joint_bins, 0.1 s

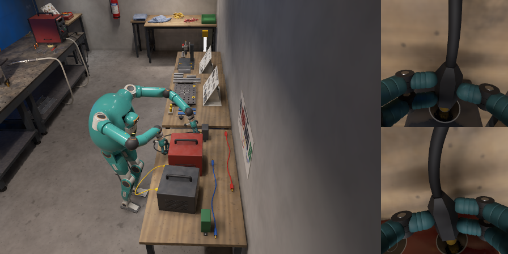R joints 85 41 -85 105 65 -74 -7, 455 -56 51, 26 2 -96, -9 100 -1, 19, tips 0 -18 128, 12 16 133, -12 19 132. L joints 77 48 -73 70 70 -69 -33, 625 259 55, 29 9 -95, -28 96 1, 18, tips 0 21 131, 12 -15 131, -12 -14 131. Torso joints 483. Base. Camera 1147 -1573 1565, -24 76 -60, 96 29 -1

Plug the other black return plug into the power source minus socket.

128 128 128 128 128 128 128 8 128 128 128 128 128 128 128 128 128 128 127 128 127 128 128 127 5 128 128 128 128 128 128 128 128 128 128 128 128 128
